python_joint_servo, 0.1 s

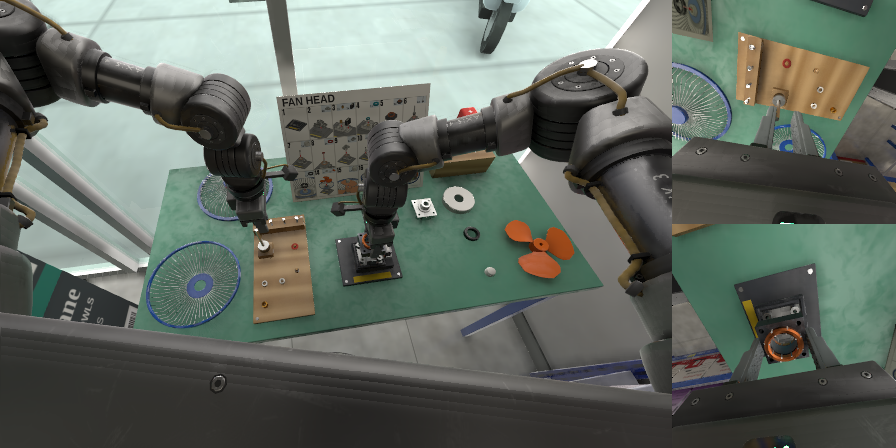R joints 90 3 -116 99 -64 -4 80, 450 -44 98, 0 0 -100, 97 26 0, 58. L joints 99 30 -116 121 -67 -4 103, 437 212 164, 0 0 -100, -97 -26 0, 22. Torso joints 816. Camera 119 9 697, 53 6 -85, 11 -99 0
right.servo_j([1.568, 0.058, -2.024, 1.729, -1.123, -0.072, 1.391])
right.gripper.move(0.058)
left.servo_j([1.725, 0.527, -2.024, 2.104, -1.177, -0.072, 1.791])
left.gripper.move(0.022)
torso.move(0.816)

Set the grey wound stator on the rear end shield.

right.servo_j([1.560, 0.058, -2.025, 1.725, -1.123, -0.079, 1.387])
right.gripper.move(0.048)
left.servo_j([1.730, 0.585, -2.036, 2.115, -1.180, -0.076, 1.743])
